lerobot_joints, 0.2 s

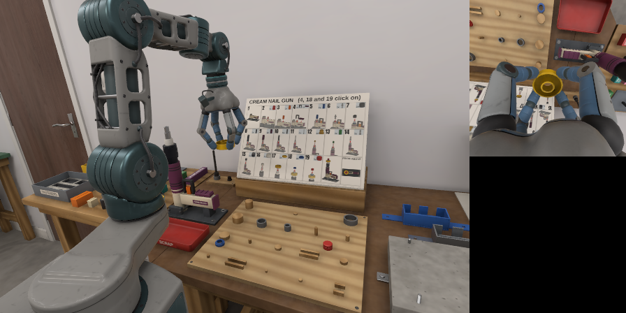R joints -11 20 2 103 1 74 -56, 553 -28 238, 1 0 -100, 70 71 0, 52, tips 0 -36 157, 35 0 157, 0 35 157, -36 0 157. Torso joints 569. Base. Camera -156 -351 446, 88 37 -31, 35 -93 -11
{"j1.pos": -10.7, "j2.pos": 20.5, "j3.pos": 2.4, "j4.pos": 102.7, "j5.pos": 0.7, "j6.pos": 74.4, "j7.pos": -55.8, "grip.pos": 33, "thumb_x.pos": 0.0, "thumb_y.pos": -35.7, "thumb_z.pos": 156.9, "index_x.pos": 35.5, "index_y.pos": 0.0, "index_z.pos": 157.0, "middle_x.pos": 0.0, "middle_y.pos": 35.5, "middle_z.pos": 157.3, "ring_x.pos": -35.8, "ring_y.pos": 0.0, "ring_z.pos": 157.4, "t1.pos": 568.9, "forward.pos": 0.0, "left.pos": 0.0, "turn_left.pos": 0.0}

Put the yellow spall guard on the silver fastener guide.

{"j1.pos": -14.0, "j2.pos": 18.6, "j3.pos": 1.3, "j4.pos": 96.6, "j5.pos": 0.1, "j6.pos": 82.0, "j7.pos": -50.1, "grip.pos": 23, "thumb_x.pos": 0.0, "thumb_y.pos": -28.0, "thumb_z.pos": 154.5, "index_x.pos": 23.9, "index_y.pos": 0.0, "index_z.pos": 153.0, "middle_x.pos": 0.0, "middle_y.pos": 21.6, "middle_z.pos": 152.7, "ring_x.pos": -23.1, "ring_y.pos": 0.0, "ring_z.pos": 152.9, "t1.pos": 568.9, "forward.pos": 0.0, "left.pos": 0.0, "turn_left.pos": 0.0}
